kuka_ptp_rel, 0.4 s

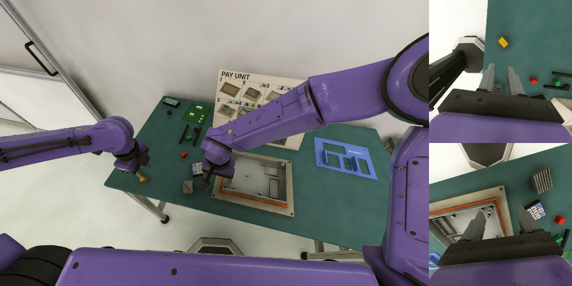R joints 136 1 47 115 119 51 -103, 359 1 98, -1 -1 -100, 23 97 -1, 69. L joints 146 69 28 135 -59 -85 -21, 369 265 117, 1 -1 -100, 98 -18 2, 28. Torso joints 787. Base. Camera 123 4 634, 59 3 -81, 5 -100 0

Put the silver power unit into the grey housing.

R: PTP_REL {A1 -7.22, A2 -12.19, A3 4.69, A4 -15.09, A5 -0.81, A6 5.46, A7 -11.16}
R: GRIP(64.0)
L: PTP_REL {A1 4.48, A2 23.14, A3 1.66, A4 -6.94, A5 1.26, A6 -24.73, A7 -6.47}
